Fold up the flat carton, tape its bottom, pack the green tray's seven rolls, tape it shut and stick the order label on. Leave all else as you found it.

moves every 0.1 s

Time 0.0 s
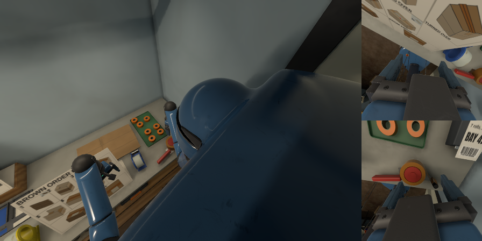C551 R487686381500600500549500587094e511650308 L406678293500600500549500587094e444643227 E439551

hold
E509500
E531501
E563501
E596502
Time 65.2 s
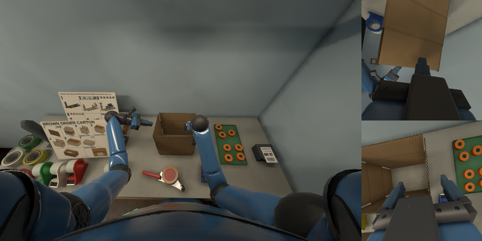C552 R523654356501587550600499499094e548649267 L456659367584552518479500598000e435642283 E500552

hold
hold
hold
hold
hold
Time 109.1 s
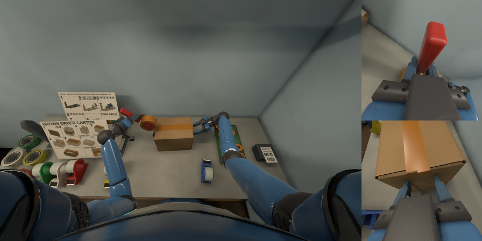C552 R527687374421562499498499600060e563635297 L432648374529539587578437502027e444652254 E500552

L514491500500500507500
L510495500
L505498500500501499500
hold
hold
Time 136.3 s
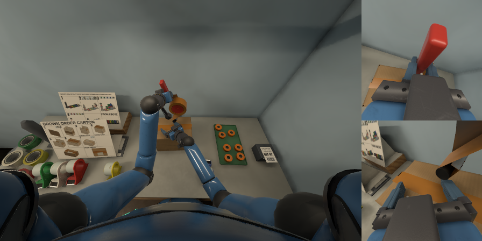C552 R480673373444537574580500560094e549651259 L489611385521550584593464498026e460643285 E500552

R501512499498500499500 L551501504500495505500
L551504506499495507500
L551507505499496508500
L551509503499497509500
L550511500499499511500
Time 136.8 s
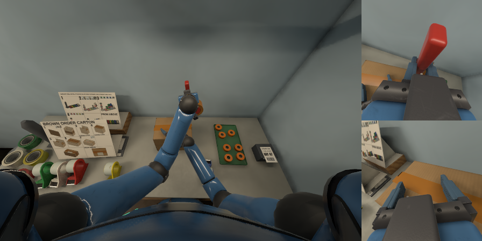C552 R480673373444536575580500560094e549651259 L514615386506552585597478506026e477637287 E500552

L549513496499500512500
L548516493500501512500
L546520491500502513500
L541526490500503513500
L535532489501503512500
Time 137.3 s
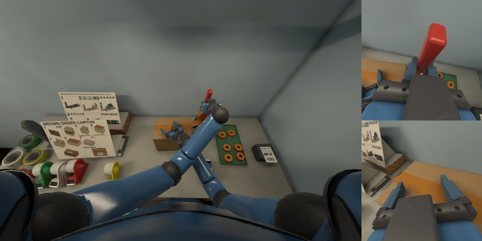C552 R480673373444536575580500560094e549651259 L542627381493552585600506504026e492632284 E500552

L523539489501503510500
L510545491500503507500
L501537495499502504500
L498517499500501502500
hold
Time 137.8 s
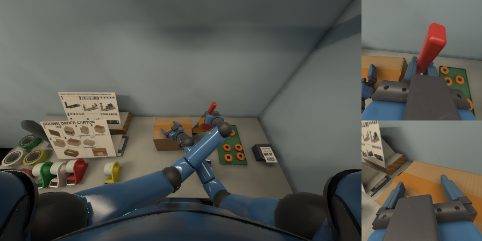C552 R480673373444536575580500560094e549651259 L547643377491550586599516501026e492634279 E500552

L500499501
L500499501499500500500
hold
hold
hold
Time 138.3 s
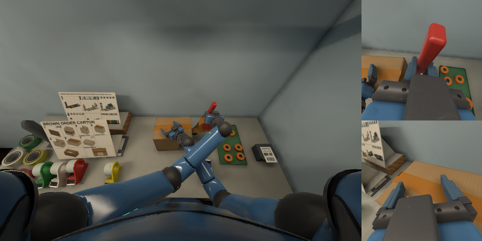C552 R480673373444536575580500560094e549651259 L547643377491551586599516501026e492634279 E500552

L496501504502500503500
L492503507503500504500
L490503506502500503500
L489502503501500502500
L489501501501500503500
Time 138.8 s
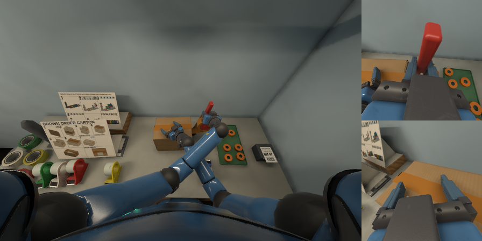C552 R480673373444536575580500560094e549651259 L543644379489548587598520501027e490636278 E500552

L490501501
L488501501500500503500
L488502501499500504500
hold
L495500502
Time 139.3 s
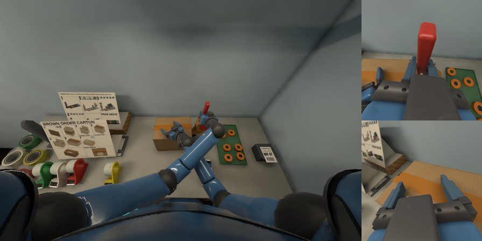C552 R480673373444536575580500560094e549651259 L539645379489548587598521501028e487638277 E500552

hold
hold
hold
L506500502500500504500
L515499503500500505500
L517499505500500505500
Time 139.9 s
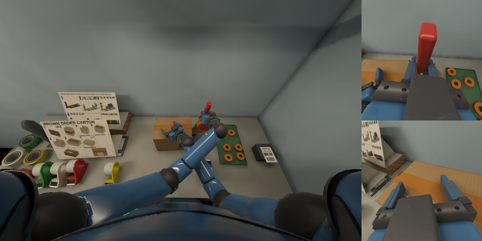C552 R480673373444536575580500560094e549651259 L542645379487547587597524501028e490636278 E500552

L513500507500500505500
L505501508500500505500
L497501507500500504500
L488501504500500504500
L484501502
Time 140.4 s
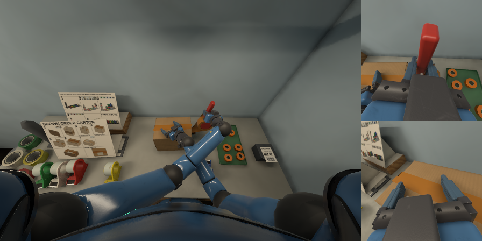C552 R480673373444536575580500560094e549651259 L544645382485546587596529501027e492633281 E500552

L487501501
hold
hold
hold
L497494502
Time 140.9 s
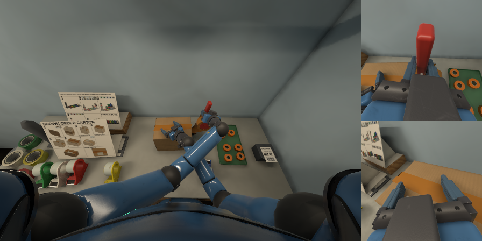C552 R480673373444536575580500560094e549651259 L542645382485546588596529501029e491634280 E500552

L496487502
L496483502
L497484501
L497484501
L497485501500500503500
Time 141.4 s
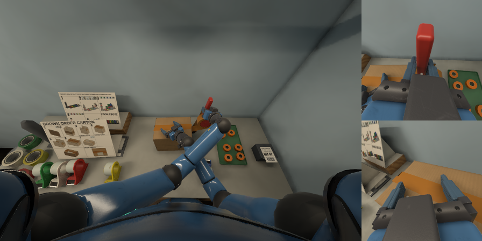C552 R480673373444536575580500560094e549651259 L542637382485546587596529501029e492633281 E500552

L498484502
L499484502500500502500
L503484501500500500500
L506485499501500497500
L503483497503500496500
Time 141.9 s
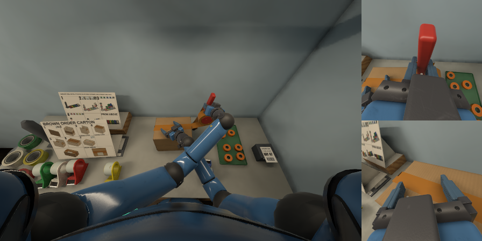C552 R480673373444536575580500560094e549651259 L544629382486546588596528501026e494631282 E500552

L499482495504501494500
L491483494504501494500
L484487496504501494500
L480493499502500495500
L478498501501499496500
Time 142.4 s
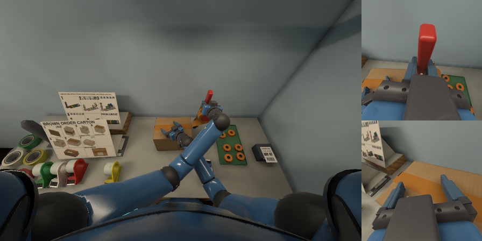C552 R480673373444536575580500560094e549651259 L538622379492542590598517501026e490635280 E500552

L479503503500498496500
L481507503500498495500
L479507502501498494500
L475505502501498494500
L470505501499499493500
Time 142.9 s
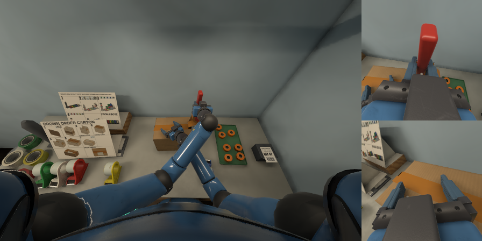C552 R480673373444536575580500560094e549651259 L526623379493541591600508504026e482640278 E500552

L469504502499500493500
L480502502500500495500
hold
L499504503
hold
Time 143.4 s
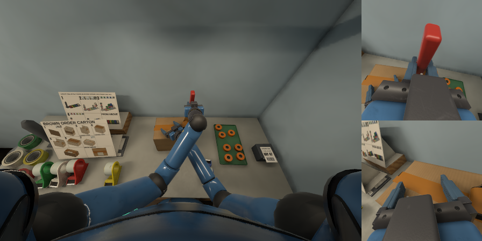C552 R480673373444536575580500560094e549651259 L518623379496541591600501504026e477643276 E500552

R501510498
R501503494
R500495487497499498500
R501491474
R503491463 L497502500499500499500
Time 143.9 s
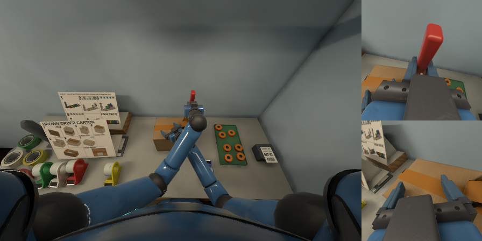C552 R481670366444539573580500560094e552652252 L518623378496541591600501504026e477643274 E500552

R507494460 L482500498499500494500
R512494465499499499466 L465499497500500490500
R521493478498497497500 L455500497500500489500
R529490492497495495500 L452502498500499490500
R533489503496491494500 L451504500500499491500
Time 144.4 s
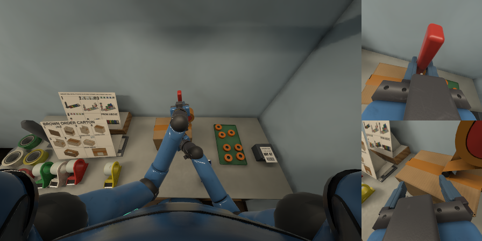C552 R490666352443543570577499564079e559653240 L500622378502541591599485504026e466647271 E500552

R536488510496487493500 L452505501500500492500
R536490514496484494500 L453506500499500492500
R535495516497483496500 L453507499499499492500
R536500519497482497500 L452507500500499492500
R538505522497482498500 L451507499500500492500
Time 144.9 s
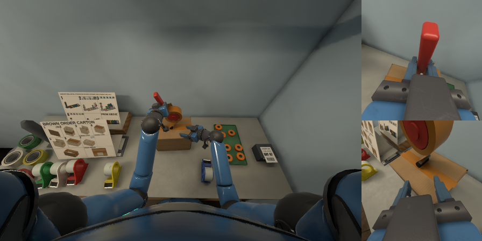C552 R509663358430553548555497583060e556652253 L474623377509539591595469504026e454651263 E500552

R539511524497483499500 L450507499500500491500
R539515524497483499500 L450507499500499491500
R535520523497483498500 L450507498500499491500
R529525522498483498500 L450507498500500491500
R518529519499483497500 L451508499500500490500
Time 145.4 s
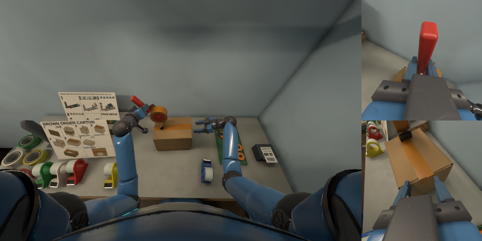C552 R529672370420556520525501597060e563645280 L447627375517536592587451503026e447652257 E500552

R508530514500484496500 L452508499500499489500
R496528508500486495500 L454509499500500488500
R488525503500488496500 L457511499500501487500
R484517500500493497500 L461514500500501486500
R484509500500497498500 L465516501500501485500
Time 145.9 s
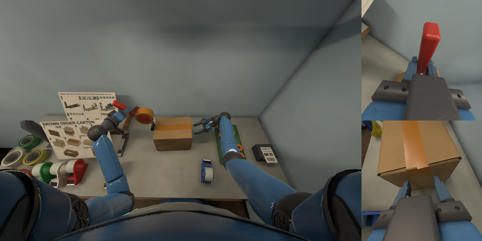C552 R527686374421561500501500600060e564636296 L423633375527531591573431502027e441651258 E500552

R490503499 L469519501501501484500
L473523500501501482500
L478527499500500482500
L481529499500500482500
L485529500500500482500
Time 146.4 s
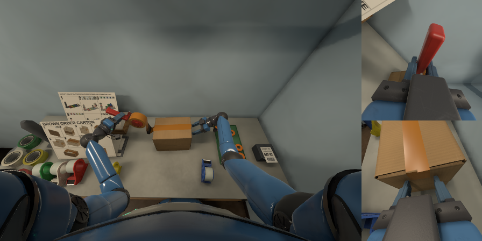C552 R524687374421561499500500600060e562636296 L409647376537520591547412500026e436650260 E500552

L488528500500499483500
L494525499500499484500
L499521498500500486500
L502515499500500489500
L503512499500500492500
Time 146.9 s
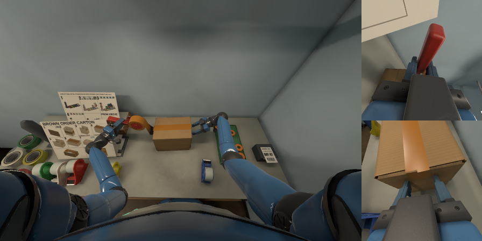C552 R524687374421561500500500600060e563636296 L406660376540509591523403500026e434650261 E500552

L503512499
L502513499
L501513500
L501513500
L501513499
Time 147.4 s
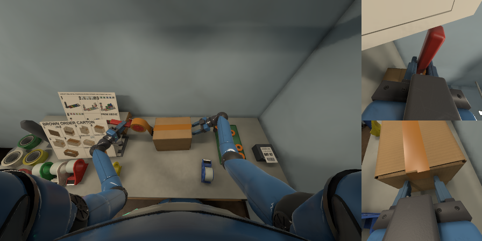C552 R524687374421561500500500600060e563636296 L407668376541509591520402500026e434650262 E500552

L501512499
L501507499
hold
hold
L503492499500499501500
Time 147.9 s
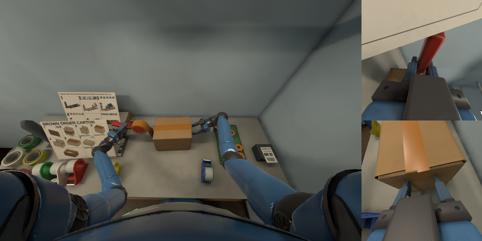C552 R524687374421561499500500600060e563636296 L407672375540509591520402500026e433649262 E500552

L505486499500498504500
L507483499500498505500
L508482498500498505500
L510478498500498507500
L514474499500499511500
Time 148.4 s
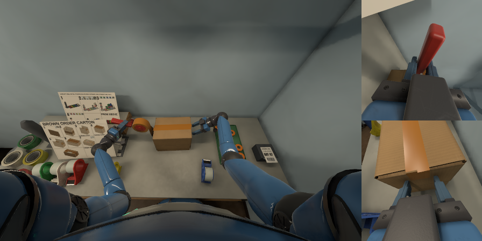C552 R524687374421561500500500600060e562636296 L410664375535515592534406503026e438651257 E500552

L518471500501500513500
L521470499501500515500
L523473499501500515500
L524476499501501515500
L525480499500501516500
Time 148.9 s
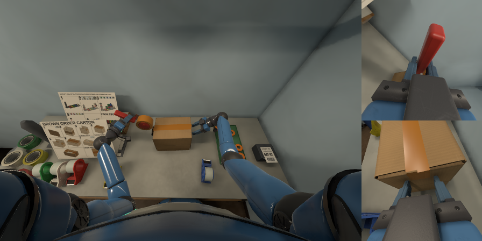C552 R524687374421561500500500600060e562636296 L420651375528524593560420503026e444652253 E500552

L525483500500501515500
L523488500501500513500
L519493499501500509500
L512497498500501503500
L504500499
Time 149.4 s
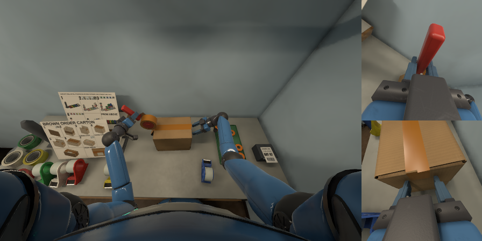C552 R525687374421562500500500600060e562636296 L431644375519531593580440503026e447653250 E500552

L489501500
L474500500499502496500
L465497501500500497500
L467497500501499497500
L480497499
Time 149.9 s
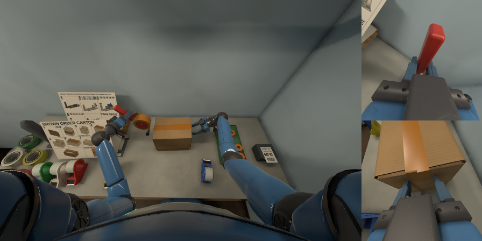C552 R524687374421561500500500600060e563636296 L419644375522531593577436502026e443652255 E500552

hold
hold
L501498499500500499500
hold
hold
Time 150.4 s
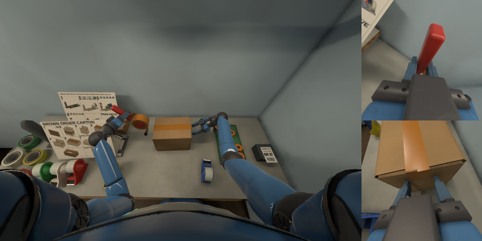C552 R524687374421561500500500600060e562636296 L417643375522531593577436503026e442652255 E500552

hold
hold
L501498498
L501497497
hold
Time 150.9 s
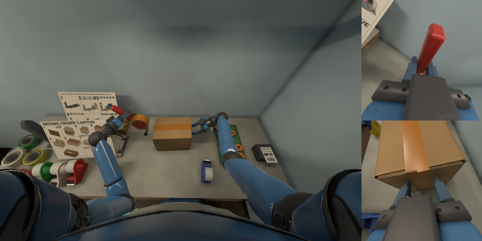C552 R524687374421561500500500600060e562636296 L417643375522531593577436503026e442652255 E500552

hold
hold
R509483497501505502534
R516467494502511503500
R513464492503514504500
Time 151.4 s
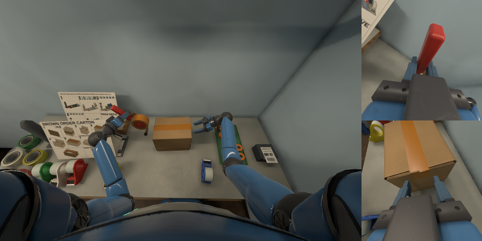C552 R528680373420560507508499600060e564640289 L417643374522531593577436503026e442652255 E500552

R503466493503516505500
R492470495503517505500
R482474497503517505500
R472478498503517504500
R466481499502517504500 L501496500
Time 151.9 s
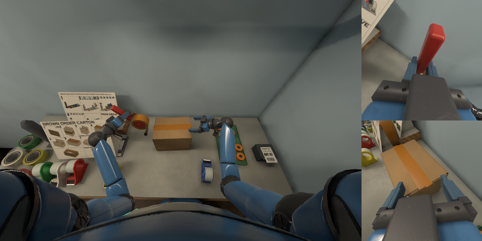C552 R520664371424552538541495591094e560648272 L417643375522531593577436503026e442652255 E500552

R462483499503517504500 L505478502500502501500
R460485498504517504500 L511459503500504505500
R459488496504517505500 L522455504500506509500
R459490495504517505500 L534461506501507511500
R461492495504517505500 L542468506502506512500
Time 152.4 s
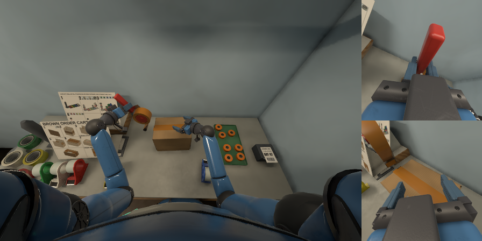C552 R500658370435545562566494575094e554652258 L426626377525534590585447496026e440650264 E500552

R463495494504517506500 L546474506502506513500
R467502494503517506500 L549478505502506512500
R471508495503516506500 L550481505502505511500
R477516496502514506500 L551485505503503510500
R483522497502511505500 L552489505503502509500
